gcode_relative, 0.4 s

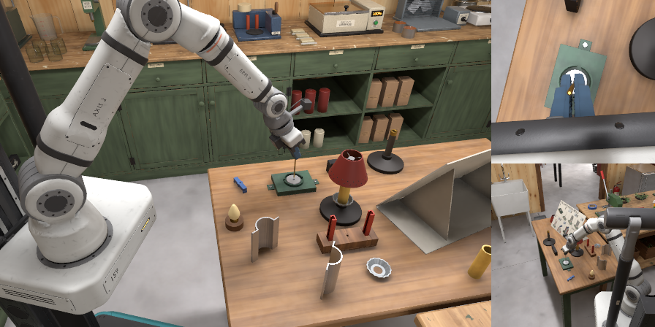R 521 427 124, 33 30 -90, 67 -74 0, 3. Base. Camera 570 -443 735, -18 78 -60, 98 22 -1

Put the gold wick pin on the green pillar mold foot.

G91 G1 X0.0 Y0.2 Z-9.8 A0.0 B0.0 C0.0 S0.0
